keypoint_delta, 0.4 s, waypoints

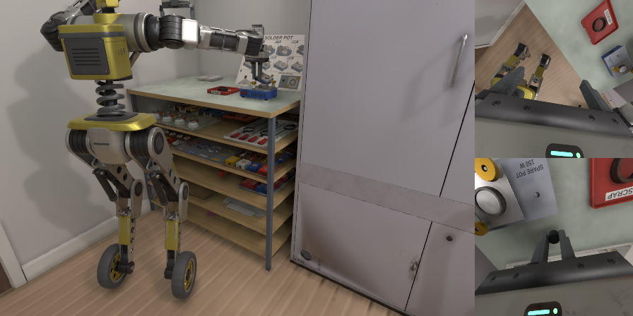R 92 227 1485, 0 100 0, -80 0 60, 21. L -252 -10 1361, 0 100 0, 100 0 2, 110. Base. Camera 1156, -1 41 91, 100 3 0

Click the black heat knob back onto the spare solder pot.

R474469450483499513516499487 L500500500 B500500500
